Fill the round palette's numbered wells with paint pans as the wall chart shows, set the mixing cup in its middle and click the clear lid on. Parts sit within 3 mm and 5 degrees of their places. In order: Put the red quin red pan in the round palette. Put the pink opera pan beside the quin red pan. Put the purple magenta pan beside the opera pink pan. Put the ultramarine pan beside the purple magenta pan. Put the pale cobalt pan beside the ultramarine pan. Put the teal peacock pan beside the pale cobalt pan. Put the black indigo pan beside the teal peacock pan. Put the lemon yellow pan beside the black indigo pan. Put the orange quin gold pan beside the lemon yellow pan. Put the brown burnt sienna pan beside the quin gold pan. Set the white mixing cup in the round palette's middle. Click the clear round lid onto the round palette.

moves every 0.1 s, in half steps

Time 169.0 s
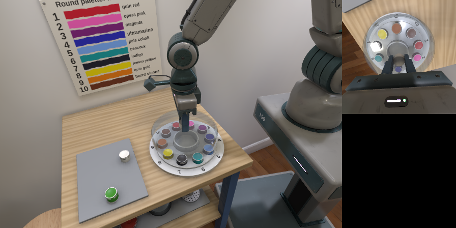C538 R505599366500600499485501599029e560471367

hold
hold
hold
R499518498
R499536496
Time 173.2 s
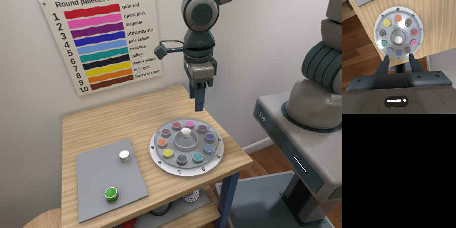C538 R513578367500600500485500599053e582463371

hold
hold
hold
hold
hold
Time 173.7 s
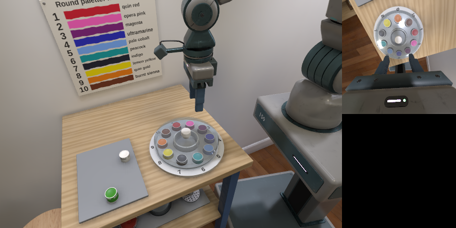C538 R513578367500600500485500599053e582463371

done
